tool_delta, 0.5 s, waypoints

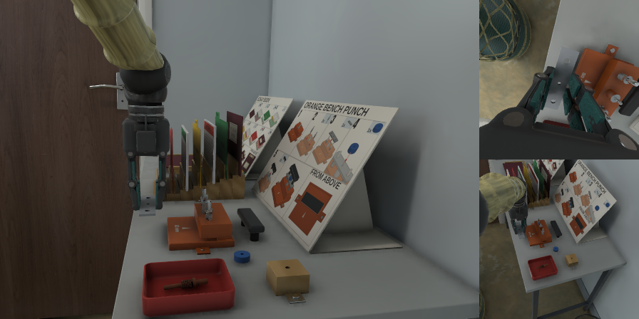R -167 205 677, 0 100 0, 98 0 21, 27. Camera 287, 1 18 98, 100 -3 0

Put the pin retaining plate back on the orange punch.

R501588458500500500490
